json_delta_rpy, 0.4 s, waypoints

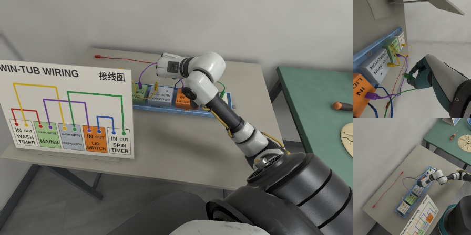R 528 -321 151, 69 -36 -63, 55 82 13, 2, tips 14 35 125, 16 58 126, 7 45 66, -10 42 58, -21 41 53. Base. Camera 82 -48 557, 48 -36 -80, -56 -83 3

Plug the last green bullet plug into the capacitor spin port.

{"arm": {"position": {"x": 0.7, "y": -1.5, "z": -60.1}, "rotation": {"roll": -7.6, "pitch": 1.7, "yaw": 9.7}, "grip": 0.00, "thumb": {"thumb_x": 2.1, "thumb_y": 8.2, "thumb_z": -3.2}, "index": {"index_x": 1.1, "index_y": -7.9, "index_z": -2.8}, "middle": {"middle_x": 0.0, "middle_y": 0.0, "middle_z": 0.1}, "ring": {"ring_x": -0.1, "ring_y": 0.1, "ring_z": -0.1}, "little": {"little_x": 0.4, "little_y": 0.0, "little_z": 0.1}}}
